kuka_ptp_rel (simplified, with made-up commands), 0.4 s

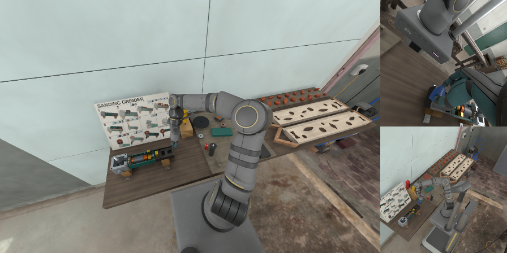R joints 42 37 67 103 -7 80 -134, 375 115 131, 14 9 -99, -93 35 -10, 10, tips 13 25 104, 13 58 105, 5 37 53. Torso joints 587. Base. Camera 14 138 676, 63 -17 -76, -27 -96 0

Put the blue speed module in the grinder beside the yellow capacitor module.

PTP_REL {A1 -9.87, A2 5.06, A3 -0.60, A4 -3.49, A5 -5.54, A6 1.09, A7 -4.41}
GRIP(0.0)
